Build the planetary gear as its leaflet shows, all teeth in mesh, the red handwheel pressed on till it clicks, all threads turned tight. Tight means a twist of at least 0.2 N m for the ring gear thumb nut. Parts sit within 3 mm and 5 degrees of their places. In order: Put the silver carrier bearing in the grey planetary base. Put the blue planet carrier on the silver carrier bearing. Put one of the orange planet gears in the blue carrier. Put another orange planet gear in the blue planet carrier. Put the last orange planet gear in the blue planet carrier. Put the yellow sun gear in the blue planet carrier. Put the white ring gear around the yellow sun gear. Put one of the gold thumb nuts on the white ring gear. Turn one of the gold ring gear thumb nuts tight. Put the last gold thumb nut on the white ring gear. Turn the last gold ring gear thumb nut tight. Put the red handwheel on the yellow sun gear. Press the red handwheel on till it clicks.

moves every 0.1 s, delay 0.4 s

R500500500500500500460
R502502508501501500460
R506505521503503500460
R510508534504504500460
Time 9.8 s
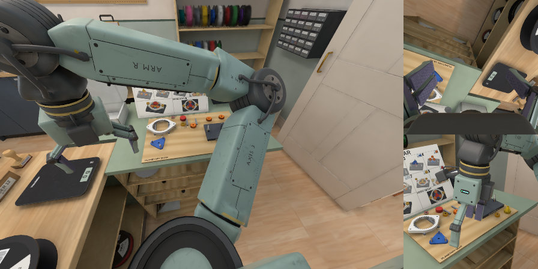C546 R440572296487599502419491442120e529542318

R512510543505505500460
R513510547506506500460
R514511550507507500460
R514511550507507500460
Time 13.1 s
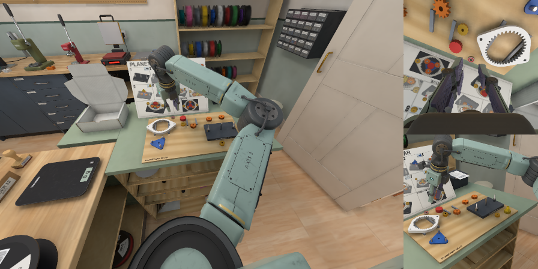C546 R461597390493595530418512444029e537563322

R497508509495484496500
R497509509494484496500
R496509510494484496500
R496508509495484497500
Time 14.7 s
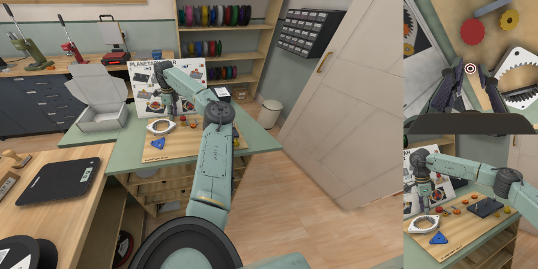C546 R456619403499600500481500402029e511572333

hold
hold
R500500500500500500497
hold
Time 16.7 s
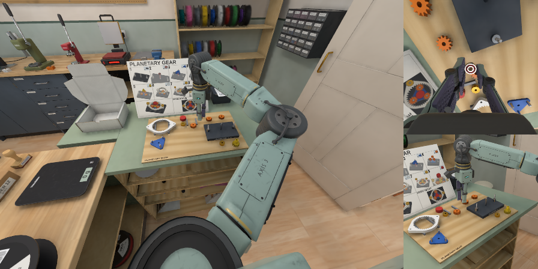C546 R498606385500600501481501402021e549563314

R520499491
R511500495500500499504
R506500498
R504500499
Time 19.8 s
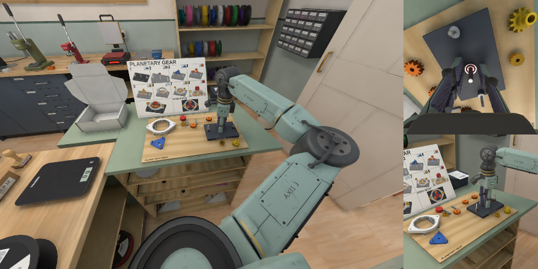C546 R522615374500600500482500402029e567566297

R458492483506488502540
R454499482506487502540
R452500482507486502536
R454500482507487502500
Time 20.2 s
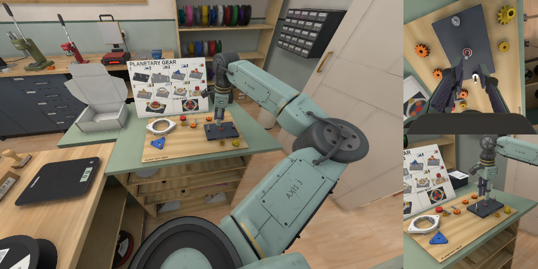C546 R516601372499600504488504401030e565560296

R454500482507487501500
R453500481508486501500
R453500481508487501500
R453499482507487501500
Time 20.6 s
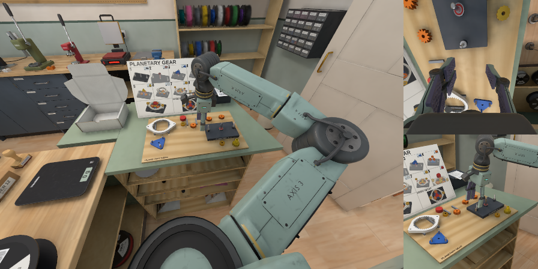C546 R496600364495599514507514401061e565559296

R454499482507487500500
R455500482508487499500
R457499483508488500500
R463499485507490500500
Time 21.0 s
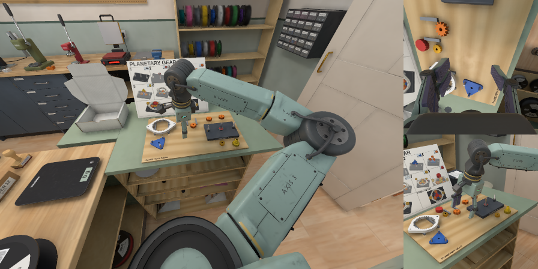C546 R475600355490597524527526407076e561558300

R474500490505493500500
R486500495502496500500
hold
hold
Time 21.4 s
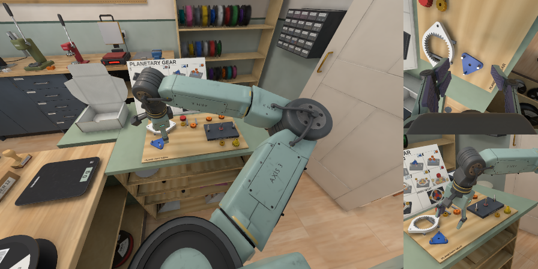C546 R456600347486593533544536417076e553555308

R501500500500500500500
R500502500
R499508503495500498500
R498515506490500496500
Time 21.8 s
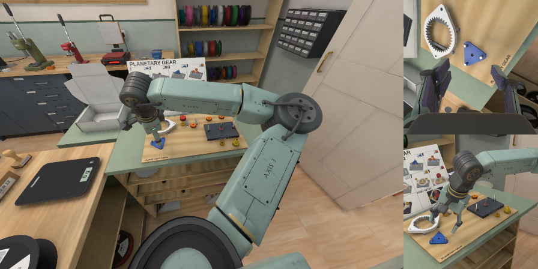C546 R450600345484592535548538421076e549553311

R497522509486500494500
R496526510484500493500
R496527510483500493500
R497526509485499493500
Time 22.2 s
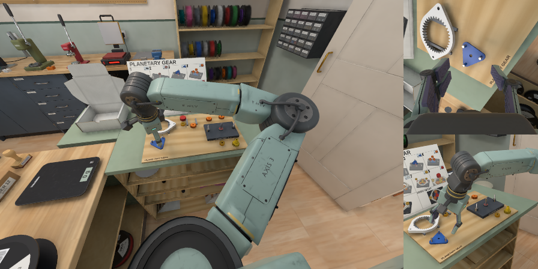C546 R450602346486594531549533419076e548554312

R498523506490499495500
R499518503496500498500
R500510501
hold
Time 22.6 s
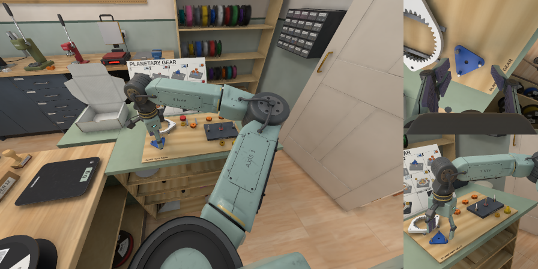C546 R449613350497600507551508414076e539557319

R500500500500500500500
hold
R500500500500500500487
hold
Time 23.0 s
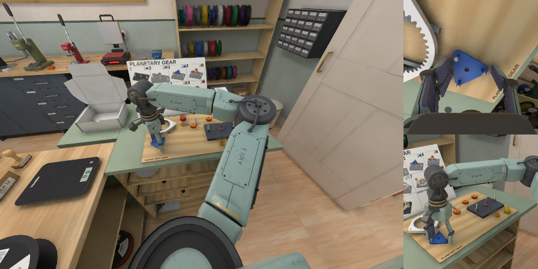C546 R448620352500600500552500414076e534561323

hold
hold
R501498500
R504487501500499500500
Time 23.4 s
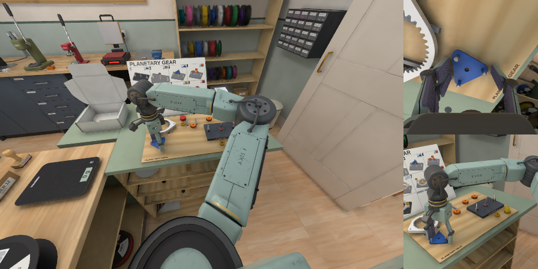C546 R448620352500600500552500414072e534561323

R511477503500497500497
R528478508500493500500
R544487513500489500500
R551491515500487500500
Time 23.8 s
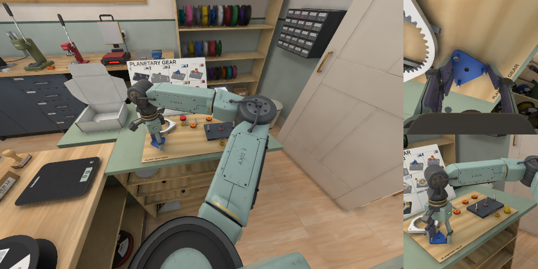C546 R449619352500600500552500414065e534561323

R551492514500487500500
R552491514500487499500
R552491515500487499500
R551492515500486500500e521499480
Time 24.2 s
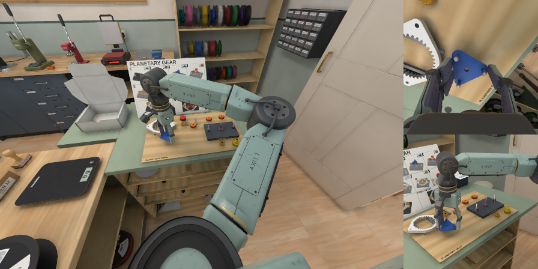C546 R463611356500600500562500422065e542559318

R551492515500486500500e519493478
R551491514500487499500e515493481
R551491514500487499500
R552491515500487499500
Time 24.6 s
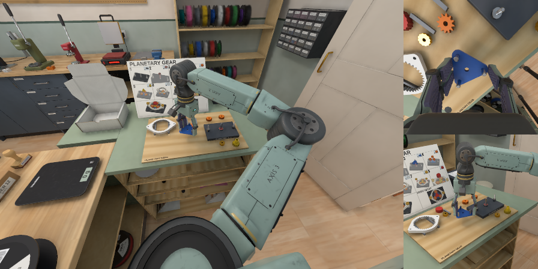C546 R486607363499600500577501436065e555561309

R548493514500487499494e508497488
R537498511500490500500e506496490
R521504506500494500500
R511505503
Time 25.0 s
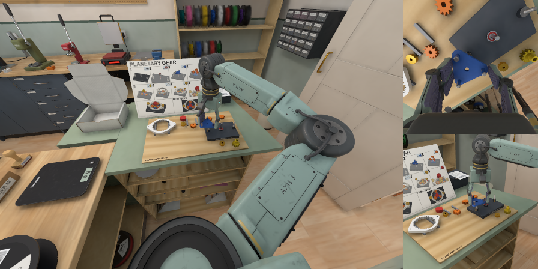C546 R508603369499600500588501453065e562560300

R506503502501498499500
R503501501
R501501501
hold
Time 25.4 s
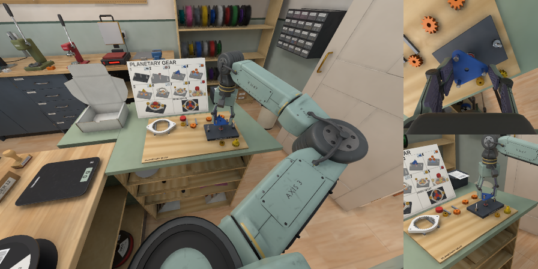C546 R523603373499600499594500465064e565560296

R500500500
hold
hold
hold
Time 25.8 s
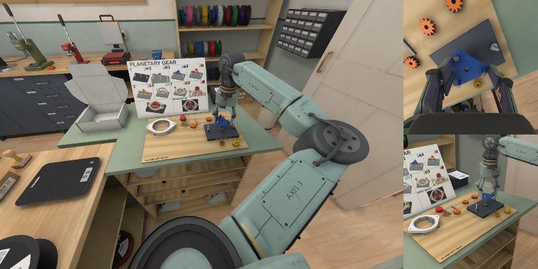C546 R524604374500600500594500466064e566561296

R500502500
R500504500
R501505500
R500507500
R500511500
R500515500
R500516500
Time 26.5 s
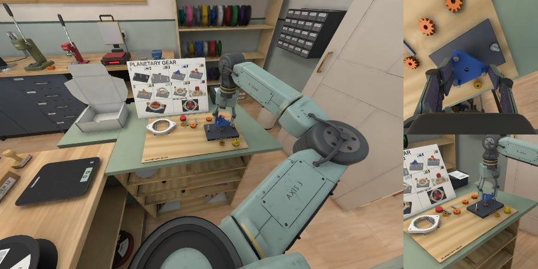C546 R524605374500600500594500466064e566561296

R500515500
R500511500
R500506500
R500503500
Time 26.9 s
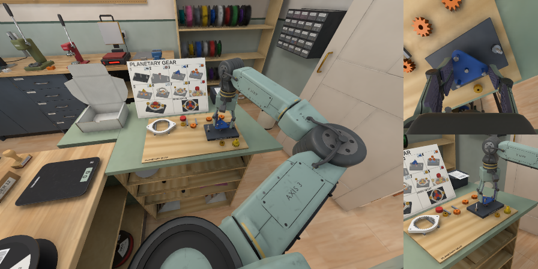C546 R524609374500600500594500466064e567563295

hold
hold
R500501500500500500510
R500501500500500500508
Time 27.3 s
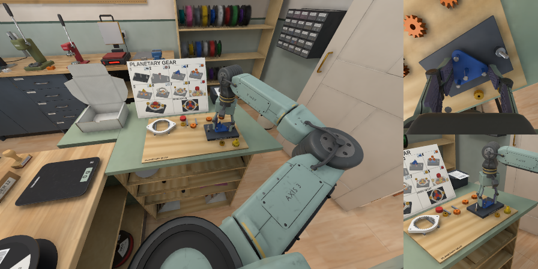C546 R524614374500600500594500466064e567566295

hold
hold
hold
hold
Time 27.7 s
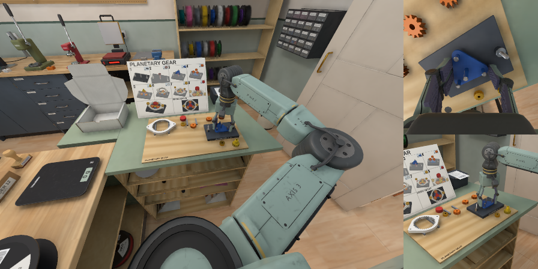C546 R524615374500600500594500466068e567566295

R499485501
R497472502502501500500
R490470508508503499500
R483475515513505499471
R479484518516506499500
